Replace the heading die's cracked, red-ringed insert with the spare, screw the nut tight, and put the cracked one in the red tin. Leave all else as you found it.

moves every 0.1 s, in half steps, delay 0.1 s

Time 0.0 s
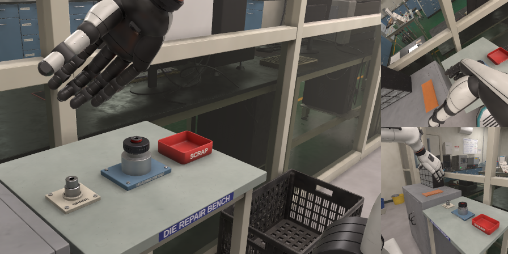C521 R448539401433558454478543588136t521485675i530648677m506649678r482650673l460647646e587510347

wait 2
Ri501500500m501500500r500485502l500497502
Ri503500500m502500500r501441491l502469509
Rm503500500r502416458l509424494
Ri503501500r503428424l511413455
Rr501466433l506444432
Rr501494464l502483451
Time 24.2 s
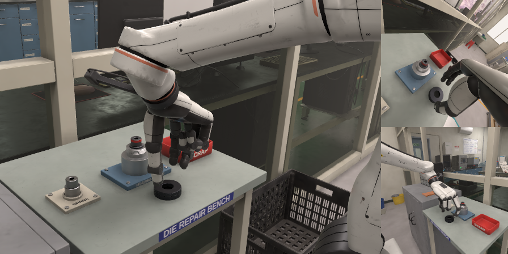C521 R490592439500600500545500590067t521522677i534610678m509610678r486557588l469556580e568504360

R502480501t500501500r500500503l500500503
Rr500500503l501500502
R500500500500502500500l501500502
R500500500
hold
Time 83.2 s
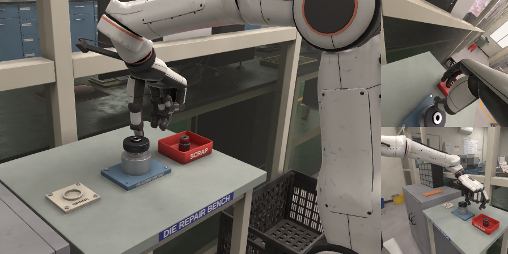C521 R477588476500600500540500592056t528534676i534610678m509611677r486557594l470556584e543506378

R517500458501486498500t489490501
R501502454501486498500t493485501
R484500454500486500500t499484502
R471500462500486500500t503485502
R457500474500486500500t508489502
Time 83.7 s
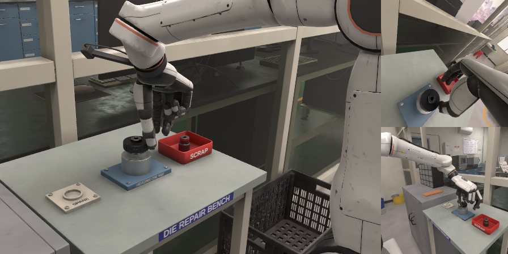C521 R479588466500600500527500596066t510524676i534610678m509610677r486557594l470556584e553504369

R453502486498488499500t510495501
R469500495t511500500
R490500500499498502500t510504500
Rt507507500
Rt504508500
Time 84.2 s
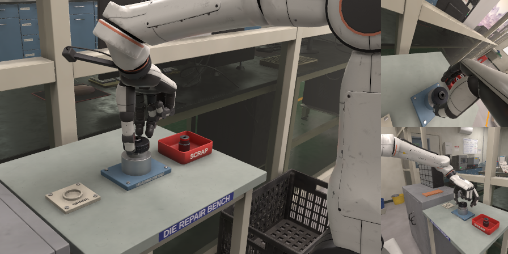C521 R471588463500600500520500598075t523514677i534610678m509610677r486557594l470556584e551504370

Rt502510500
Rt501511500
R500498503t501512499
Rt501513499
Rt501514499
Rt500515499
R494498508500496500500t500515499
R474498519500484500500t500516499
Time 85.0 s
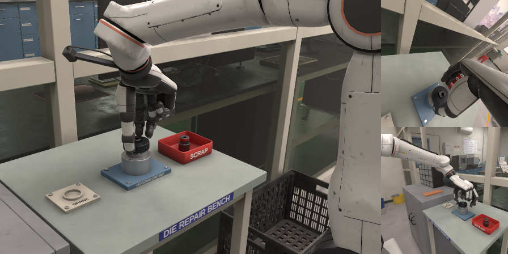C521 R471588463500600499520501598072t522517677i534610678m509610677r486557594l470556584e551504370

R464498531503472500500t501517499
R467498540503468500500t500519498
R479500544502468501500t497520498
R495500545502468501500t493515498
R507498539500468503500t492507499
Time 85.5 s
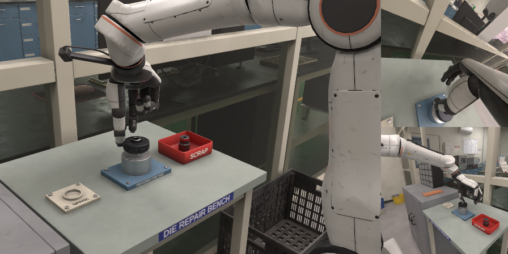C521 R462589472501600500492500600054t527535675i534610678m509610677r486557594l470556584e547505375

R518498530500468503500t491499500
R528498520502468501500t494494500
R533498506502468501500t498490501
R533498492502468501500t499488501
R529500476502468501500t500486501
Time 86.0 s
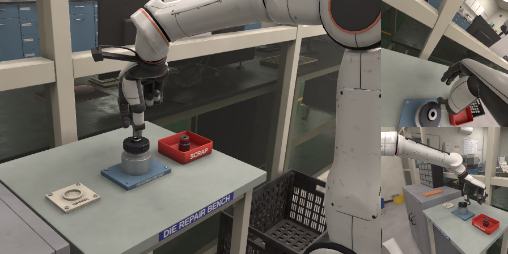C521 R468588476501600500462501593054t519535675i534610678m509610677r486557594l470556584e552504372

R525500464502468501500t501483502
R522500452499470502500t504482502
R514502442499470502500t506485502
R496504433500470500500t507492501
R487506442498468499500t503501500
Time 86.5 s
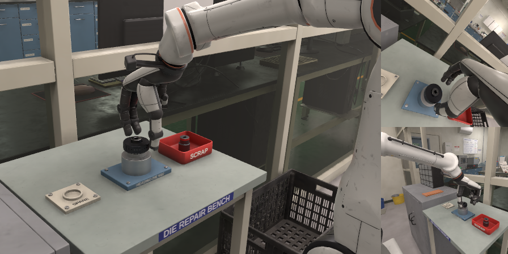C521 R472589465500600501439499579073t521516677i534610678m509610677r486557594l470556584e559503364

R490504469498462499500t500506499
R499502492497456500500t499507499
R502500501497456500500t499505500
R502500501497456500500
R502500501497470500500
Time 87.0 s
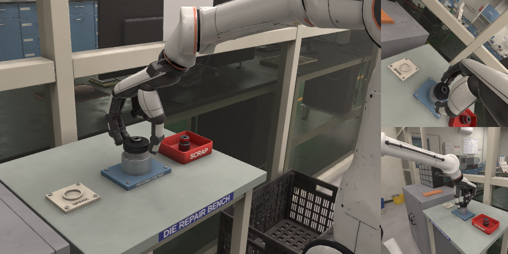C521 R470590459501600501414500550067t521522676i534610678m509610677r486557594l470556584e559503364

hold
hold
hold
Rt500504500i500496500m500496500
Rt500510500i500491500m500491500
Rt500511500i500489500m500489500
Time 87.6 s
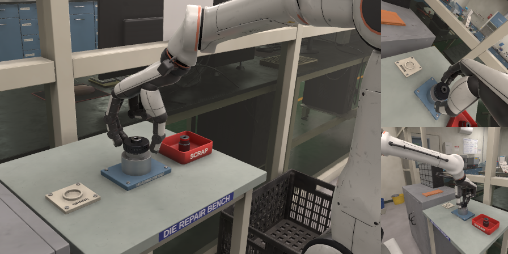C521 R470590459500600500409500542065t521523677i534610678m509610677r486557594l470556584e557503366

Rt500511500i500489500m500489500
Rt500504499i499498500m500499500
Rt501520495i498492498m499493497r500500497l500500497
Rt503535489i498485496m499486494r500500496l501500496
Rt503538488i498481495m499483494r500500496l501501496
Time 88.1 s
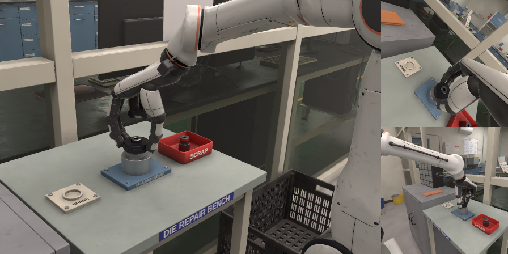C521 R470590459500600500409500542050t521532676i533603678m509602678r486557592l470556583e557503366

R500498500500504500500t504540488i498478495m500480494r500500496l501501496
R500498500500518500500t503539488r500500496l501501497
R500498500500530500500r500501496l501501497
R501498498500538500500r500501496l500501497
R501498498502540501500
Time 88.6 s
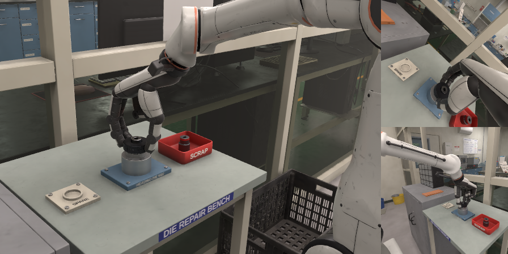C521 R470590459500600499417501556048t521532676i534602678m509601677r486558586l470557577e558503364

R500498497502542501500r499501496l500501497
R498498499500542500500
R498498499500542500500t505540488r500501497l500501497
R498498499501542498500r500502498
R498498499501542498500
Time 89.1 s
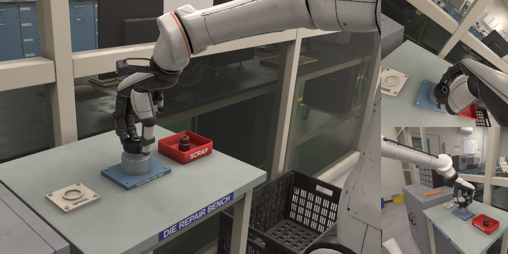C521 R470590459500600499446500584048t520532676i534601678m509601678r486559581l469559573e561504361

R498498499500542500500
R498496499500542500500t507540487r499501499
R500496500501542498500
R500498500501542498500
R497498500500544500500
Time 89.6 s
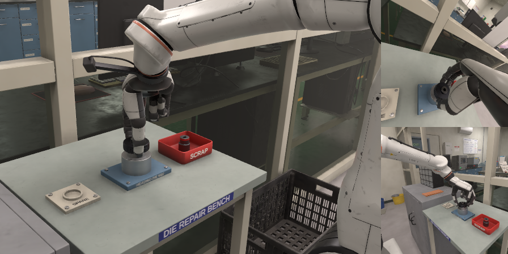C521 R471590459500600500488500599048t521532676i534601678m509601678r485561580l469559572e559503365

R497498500500544500500
R497498500498542499500
R499498502498542499500
R500498500498542499500
R500498500500542497500t509541487
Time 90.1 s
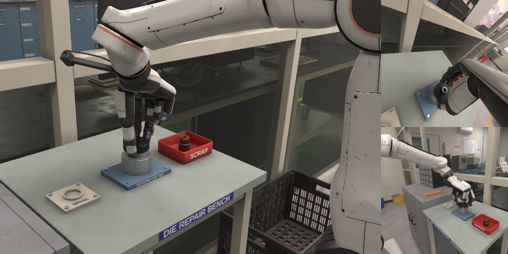C521 R470590459499600500528500596048t519532676i535601678m509602678r485561580l469559572e550504370

R500498500498542499500
R500500500498544499500
R502500501498544499500
R502500501498546499500t512540488m499480493
R503500500498546499500
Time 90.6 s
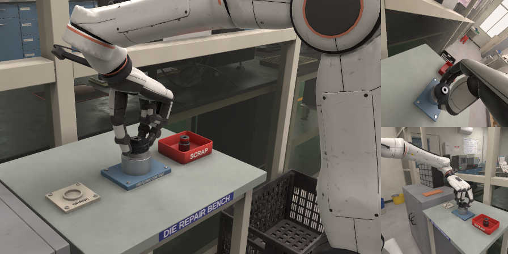C521 R470590459500600501560500580048t516532676i535600678m509602678r485561580l469559572e541506375

R503500500498546499500i496481495
R504500498498542499500t515541488
R503498500500498500500
Rt518541487m498478492
hold
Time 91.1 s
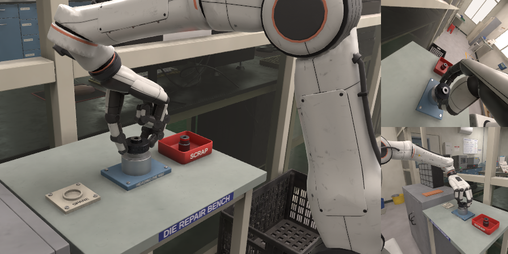C521 R470590460500600501572499569048t518532676i535600678m509602678r485561580l469559572e535508379

hold
hold
R503498500500518500500
R503498500500532500500
R503500500498534499500t516541487i496480495
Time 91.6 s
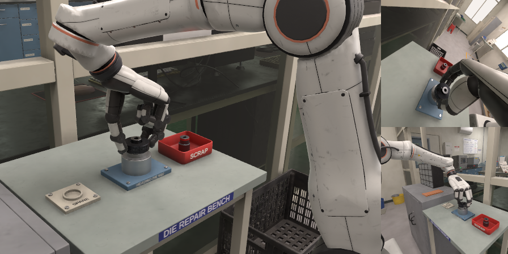C521 R470590460500600501577500564048t519532676i535600678m509602678r485561580l469559572e534508380

R505500496497532500500t508540487i496482495
R506500492497522500500t501538488
Rt495534489m500478492
Rt487528490i498487496m500481494
Rt487527491i498488496m500482494
